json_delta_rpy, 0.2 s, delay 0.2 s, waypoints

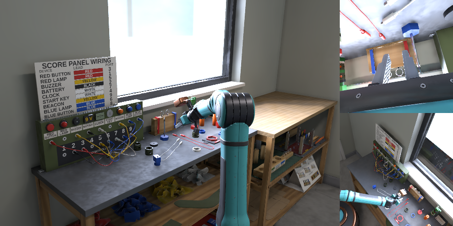R 753 -313 947, 79 5 -62, -6 100 1, 25. Camera -524 739 1508, 76 -58 -28, -61 -80 1

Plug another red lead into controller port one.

{"arm": {"position": {"x": 52.4, "y": -37.3, "z": -38.9}, "rotation": {"roll": -0.1, "pitch": -1.5, "yaw": -1.1}}}
